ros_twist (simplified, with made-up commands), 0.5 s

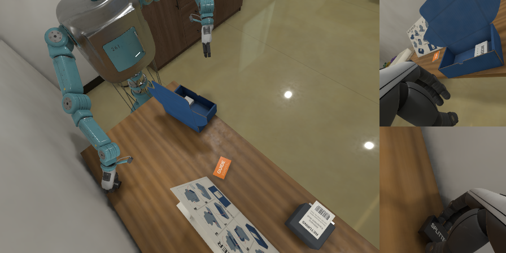R 617 -477 25, -19 -14 -97, 58 -82 0, 31, tips 15 21 125, 21 67 125, 4 67 126. L 428 331 172, 11 -9 -99, -76 63 -14, 24, tips 15 -27 124, 21 -67 126, 4 -66 125. Base. Camera 1102 -221 960, -43 21 -88, 64 75 -14

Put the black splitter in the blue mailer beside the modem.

right_twist: {linear: {x: 0.008, y: 0.133, z: 0.145}, angular: {x: -0.01, y: 0.00, z: 0.35}}
right_gripper: {position: 0.016}
right_thumb: {thumb_x: -0.002, thumb_y: -0.003, thumb_z: 0.001}
right_index: {index_x: -0.001, index_y: 0.000, index_z: 0.001}
right_middle: {middle_x: 0.000, middle_y: 0.001, middle_z: 0.000}
left_twist: {linear: {x: 0.000, y: 0.000, z: 0.000}, angular: {x: 0.00, y: 0.00, z: 0.00}}
left_gripper: {position: 0.024}
left_thumb: {thumb_x: 0.000, thumb_y: 0.000, thumb_z: 0.000}
left_index: {index_x: 0.000, index_y: 0.000, index_z: 0.000}
left_middle: {middle_x: 0.000, middle_y: 0.000, middle_z: 0.000}
cmd_vel: {linear: {x: 0.000, y: 0.000}, angular: {z: 0.000}}
